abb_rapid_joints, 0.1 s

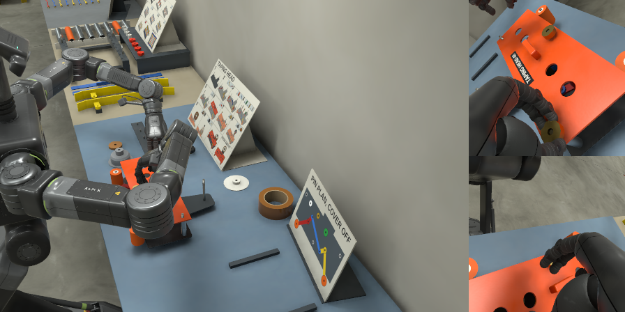R joints 94 43 -90 106 127 -77 -69, 346 -97 182, 1 0 -100, -63 77 -1, 56, tips 15 11 124, 24 82 126, 7 82 126, -10 40 66, -22 39 60. L joints 92 54 -100 100 123 -61 -65, 412 172 113, 0 0 -100, 18 98 0, 19, tips 20 -29 124, 24 -64 125, 6 -63 125, -11 -43 56, -22 -42 51. Torso joints 326. Base. Camera 128 -1243 1063, 32 76 -56, 92 -38 1
T_ROB_R: MoveAbsJ [94.5,42.6,-90.3,106.3,126.8,-76.7,-69.5], vmax, fine, tool0;
T_ROB_R: g_MoveTo 55.8;
T_ROB_R: Set_thumb [15.1,11.2,124.3];
T_ROB_R: Set_index [24.2,81.6,125.8];
T_ROB_R: Set_middle [6.6,82.4,125.6];
T_ROB_R: Set_ring [-10.1,40.3,65.8];
T_ROB_R: Set_little [-21.5,38.6,59.7];
T_ROB_L: MoveAbsJ [92.5,53.7,-100.5,100.3,122.8,-61.2,-64.9], vmax, fine, tool0;
T_ROB_L: g_MoveTo 19.3;
T_ROB_L: Set_thumb [19.9,-28.8,124.3];
T_ROB_L: Set_index [24.1,-63.7,125.2];
T_ROB_L: Set_middle [5.9,-62.6,125.2];
T_ROB_L: Set_ring [-10.6,-42.7,55.8];
T_ROB_L: Set_little [-22.1,-41.6,51.1];
Set_torso [326.2];
Set_base [0.0,0.0,0.0];

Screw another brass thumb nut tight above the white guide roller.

T_ROB_R: MoveAbsJ [94.4,42.6,-90.3,106.2,126.8,-76.7,-69.5], vmax, fine, tool0;
T_ROB_R: g_MoveTo 56.0;
T_ROB_R: Set_thumb [14.4,11.5,124.3];
T_ROB_R: Set_index [24.2,81.8,125.8];
T_ROB_R: Set_middle [6.4,82.9,125.6];
T_ROB_R: Set_ring [-10.2,40.2,65.9];
T_ROB_R: Set_little [-20.9,38.7,59.1];
T_ROB_L: MoveAbsJ [92.0,52.8,-99.9,99.0,123.7,-63.2,-67.9], vmax, fine, tool0;
T_ROB_L: g_MoveTo 4.5;
T_ROB_L: Set_thumb [9.9,-56.8,112.3];
T_ROB_L: Set_index [21.8,-49.0,120.2];
T_ROB_L: Set_middle [5.2,-49.6,119.1];
T_ROB_L: Set_ring [-10.8,-42.9,55.4];
T_ROB_L: Set_little [-21.6,-41.6,51.1];
Set_base [0.1,0.0,0.0];
